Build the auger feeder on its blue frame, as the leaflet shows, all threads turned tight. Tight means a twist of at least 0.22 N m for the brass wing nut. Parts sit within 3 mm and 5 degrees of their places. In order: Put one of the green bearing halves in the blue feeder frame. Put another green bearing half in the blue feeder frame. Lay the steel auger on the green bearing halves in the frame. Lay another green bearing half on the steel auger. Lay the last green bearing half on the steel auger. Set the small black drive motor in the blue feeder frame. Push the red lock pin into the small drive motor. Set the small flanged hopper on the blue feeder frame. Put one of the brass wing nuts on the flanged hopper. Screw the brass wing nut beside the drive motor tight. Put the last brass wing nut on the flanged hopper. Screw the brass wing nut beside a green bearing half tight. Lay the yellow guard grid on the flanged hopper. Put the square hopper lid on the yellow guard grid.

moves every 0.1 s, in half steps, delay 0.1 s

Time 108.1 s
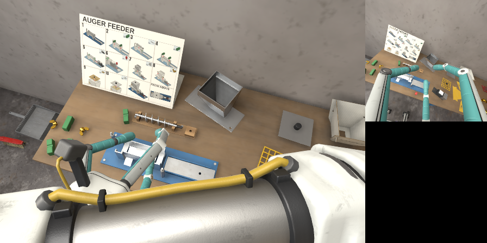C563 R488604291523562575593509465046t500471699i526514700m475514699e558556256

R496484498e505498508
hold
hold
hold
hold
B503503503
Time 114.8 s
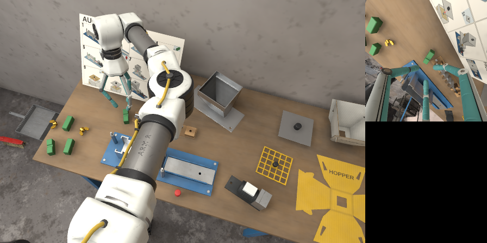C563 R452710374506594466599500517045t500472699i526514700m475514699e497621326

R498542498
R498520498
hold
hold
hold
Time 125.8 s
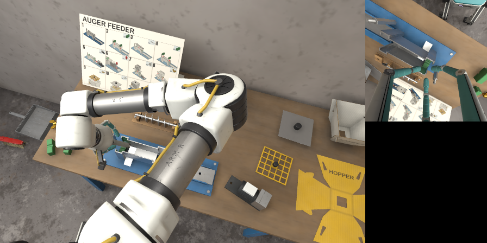C563 R452709335515593533405505530033t500477700i520512700m480512700e523609315

hold
R498496498
hold
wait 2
R486486499499512504500t500496500i504502500m496502500
R471474501498526510500t500495500i505503500m495503500
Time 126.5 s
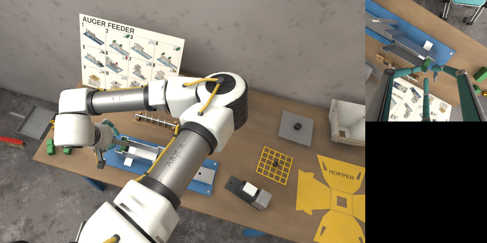C563 R452708335515593532405505530033t500477700i520512700m480512700e524609315

R449472503496550520500
R430480506495572526500
R413494507493590529500
R403506507490600531500
R399516506489604528500
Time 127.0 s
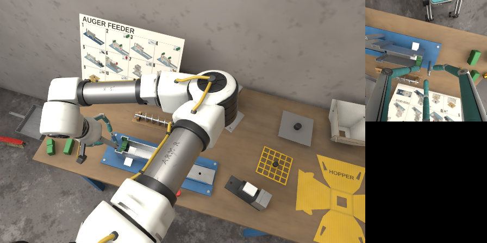C563 R442704336514596525420495560044t500472700i525514700m475514700e518611319

R399522506489606527500
R399524508490608523500
R399524508488610520500
R399524506487610516500
R399526506485610514500
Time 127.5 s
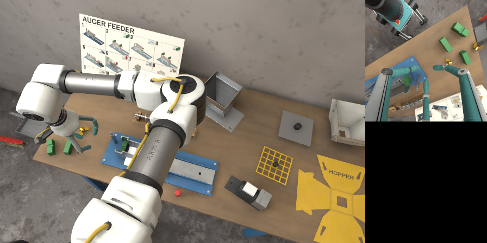C563 R423709337509599509481493598044t500472700i525514700m475514700e503623324

R399526506484610509500
R399526508482610507500
R399526508481610503500
R399528506480610498500
R403526507481606495500
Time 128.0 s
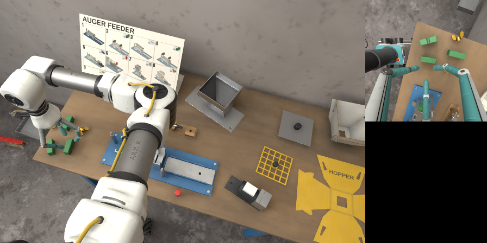C563 R403714338504600492553505584044t500472700i525514700m475514700e487633325

R409524506481598493500
R426520505485580493500
R443516502489562494500
R465508500492538497500
hold
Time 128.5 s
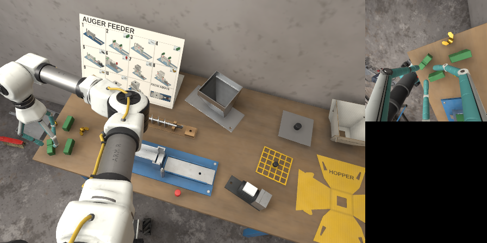C563 R386719338499598479593509536044t500472700i525514700m475514700e471640324

R492500499
hold
hold
hold
R501514496502502498500
R501530496
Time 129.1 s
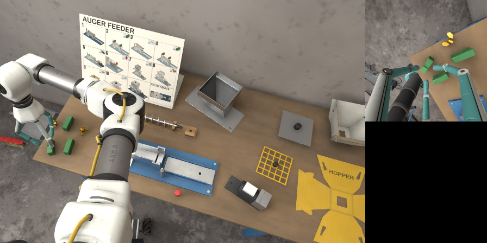C563 R384720338498597477596509528044t500472700i525514700m475514700e469641324

R501546496
R501552496500502500500
R499548496
R500538498
R498524498
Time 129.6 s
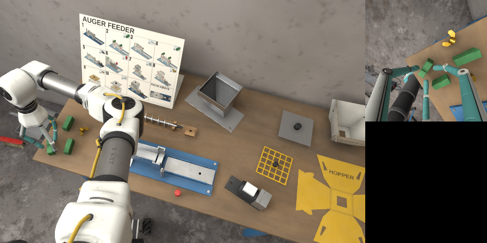C563 R384728338498597477596508527044t500472700i525514700m475514700e468644322

hold
hold
hold
hold
Rt500504500i497498500m504498500
Rt500502501
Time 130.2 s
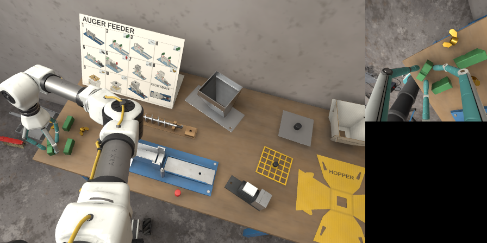C563 R384731338498597478596508526044t500472700i525514700m475514700e468645322

Rt500502501i497498500m504498500
Rt500502501i496498500m504498500
Rt500504500m504497500
Rt500504500i496498500m504497500
Rt500505500i496498500m504497500
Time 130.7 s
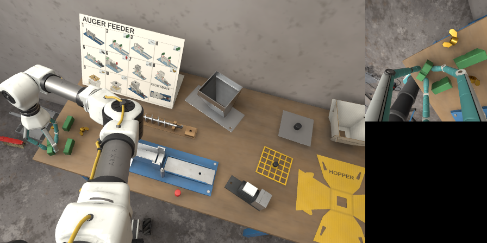C563 R384731338498597478596508526032t500477701i519511700m482511700e468646322

Rt500505500i496498500m504498500
Rt500505500i496497500m505497499
Rt500506499i496496500m506496499
Rt500508498i496495499m506495498
Ri495493498m504494498
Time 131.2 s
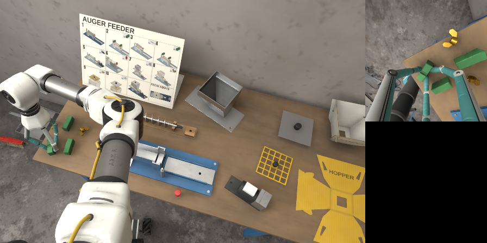C563 R384731338498597478596508526024t500480702i515510700m486509700e468645322

Ri496493498
Ri496493498m502493498
R498494498
R502474498
R511450498500502500500
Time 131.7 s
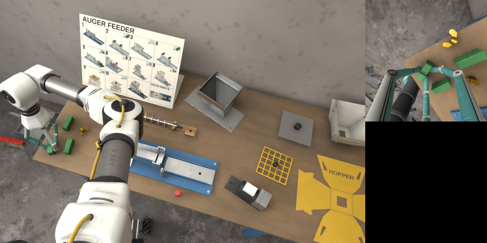C563 R384731338498597478596508526023t500480702i515509700m486508700e468645322

R544426494502508500500
R582416486504514501500
R621420481504518501500
R649432476504522501500
R661442474504524501500
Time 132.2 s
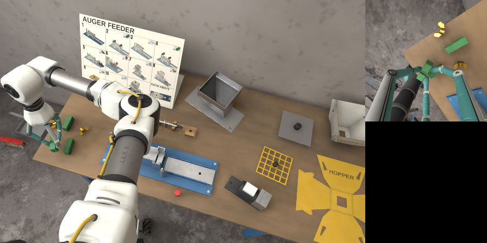C563 R394719337496598480597508521023t500480702i514509700m486508700e482641323

R667448475504526501500
R667450473504526501500
R667452473504526501500
R667454473504526501500
R667458473504526501500
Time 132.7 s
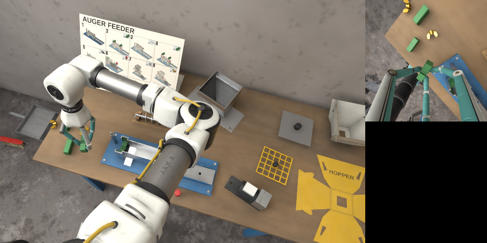C563 R427708333491598484599510504023t500480702i514509700m486508700e516635313

R669468473502526500500
R670478472502526500500
R672488472502526500500
R672492472504526503500
R665496473504526503500
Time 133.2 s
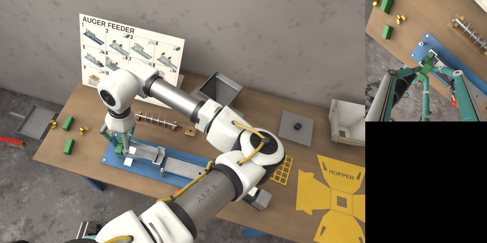C563 R460703328488599489599511487023t500480702i514509700m486508700e545626291

R653500477504524503500
R615516482502518500500
R575530489
R536528494
hold
